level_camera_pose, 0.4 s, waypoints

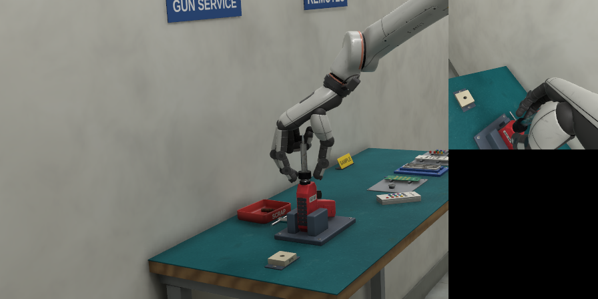R 155 373 1550, 2 100 1, -98 1 20, 34, tips 21 38 176, 34 94 178, 9 94 177, -14 58 93, -30 55 84. Base. Camera 1305, -1 20 98, 100 7 0
R539593637502600501402501520034t500500500i500500500m500500500r500500500l500500500 B500500500

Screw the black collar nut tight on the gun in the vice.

R539593638501600500407501464034r500500499l500499499
